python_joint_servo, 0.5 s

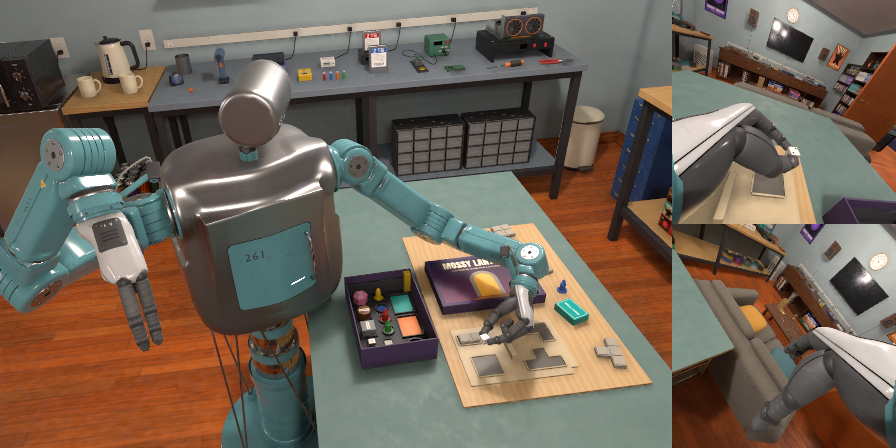R joints 114 45 -50 92 76 -115 38, 489 -287 474, 0 0 -100, 100 0 0, 96, tips 15 -12 123, 21 106 124, 4 106 125. L joints 17 42 11 77 106 -75 -4, 481 352 93, -7 -90 -43, -100 9 -1, 3, tips 16 -34 124, 16 -60 125, 7 -45 62. Torso joints 307. Base. Camera 1099 -266 958, -76 34 -56, 44 89 -6
right.servo_j([1.992, 0.791, -0.877, 1.604, 1.319, -2.005, 0.671])
right.gripper.move(0.096)
right.move_thumb(0.015, -0.012, 0.123)
right.move_index(0.021, 0.106, 0.124)
right.move_middle(0.004, 0.106, 0.125)
left.servo_j([0.297, 0.729, 0.188, 1.344, 1.843, -1.315, -0.069])
left.gripper.move(0.003)
left.move_thumb(0.016, -0.034, 0.124)
left.move_index(0.016, -0.060, 0.125)
left.move_middle(0.007, -0.045, 0.062)
torso.move(0.307)
base.move(0.000, 0.000, 0.000)

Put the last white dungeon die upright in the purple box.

right.servo_j([1.991, 0.791, -0.877, 1.606, 1.319, -2.004, 0.672])
left.servo_j([0.351, 0.783, 0.107, 1.443, 1.816, -1.442, -0.197])
left.gripper.move(0.000)
left.move_thumb(0.017, -0.046, 0.120)
left.move_index(0.017, -0.049, 0.121)
left.move_middle(0.007, -0.045, 0.063)
